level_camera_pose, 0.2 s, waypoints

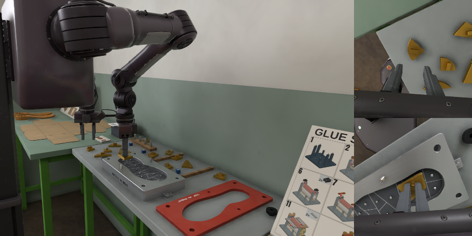R -191 321 939, -1 100 0, -22 0 98, 7. L -408 327 1160, 0 100 0, 99 0 16, 38. Base. Camera 399, 1 19 98, 100 -3 0
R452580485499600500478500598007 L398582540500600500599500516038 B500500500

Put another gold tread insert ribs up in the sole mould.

R452581485499600500478500598000 L397583541
